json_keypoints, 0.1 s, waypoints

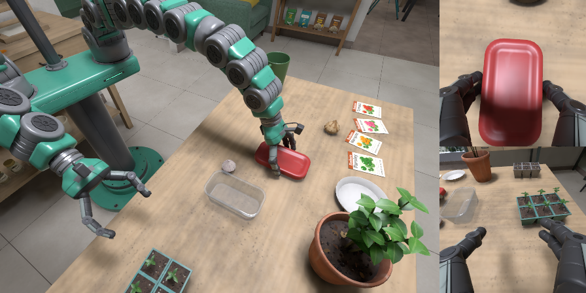R 783 -182 881, 82 14 -56, 17 -99 0, 90, tips 0 -54 145, 12 54 147, -12 53 147. L 955 249 784, 43 7 -90, 17 -98 0, 99, tips 0 59 146, 12 -58 147, -12 -58 147. Camera 1073 -193 1328, -43 49 -76, 76 65 -2
{"right": {"points": [685.4, -199.2, 948.2, 773.9, -128.0, 880.9, 792.8, -236.7, 881.1], "thumb": [0.0, -54.2, 145.1], "index": [11.5, 53.5, 146.7], "middle": [-11.5, 52.9, 146.7]}, "left": {"points": [902.8, 239.7, 892.1, 965.5, 189.9, 784.5, 944.6, 307.4, 784.3], "thumb": [0.0, 58.5, 145.7], "index": [11.5, -57.9, 146.6], "middle": [-11.5, -58.1, 146.8]}}

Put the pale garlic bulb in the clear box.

{"right": {"points": [685.3, -199.2, 948.2, 773.8, -127.4, 880.9, 792.8, -237.3, 881.1], "thumb": [0.0, -54.9, 145.0], "index": [11.5, 54.1, 146.0], "middle": [-11.5, 53.2, 145.9]}, "left": {"points": [900.0, 235.5, 959.0, 955.6, 183.9, 848.3, 943.1, 303.3, 851.5], "thumb": [0.0, 58.9, 145.6], "index": [11.5, -57.5, 146.6], "middle": [-11.5, -57.7, 146.8]}}
